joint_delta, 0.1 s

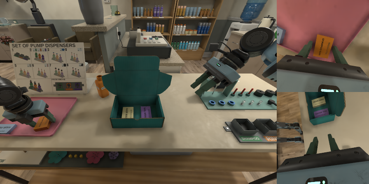R joints 125 50 -78 83 119 -84 -56, 577 -233 970, -1 58 -82, 100 2 0, 34. L joints 119 72 -89 104 80 -81 50, 524 430 821, 18 5 -98, 29 -96 0, 68. Torso joints 316. Base. Camera 228 0 1228, 78 0 -62, 0 -100 0

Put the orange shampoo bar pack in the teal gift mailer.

R500500500500500500500499 L500500500500501501495496
